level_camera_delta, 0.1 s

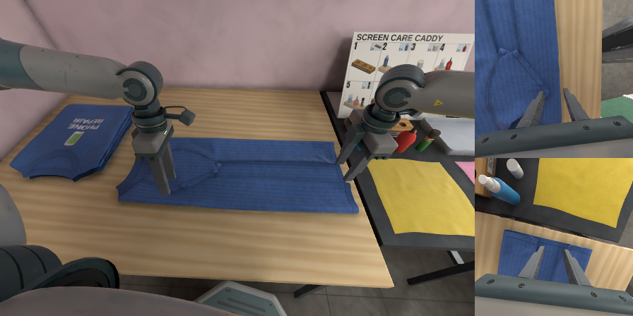R 312 471 352, 0 100 0, 5 0 -100, 50. L -187 457 297, -1 97 -24, 1 -24 -97, 50. Base. Head 15 50. Camera 527, 0 77 64, 100 0 0

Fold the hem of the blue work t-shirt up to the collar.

R499497492500485500500 L525487527504490502500 B500500500
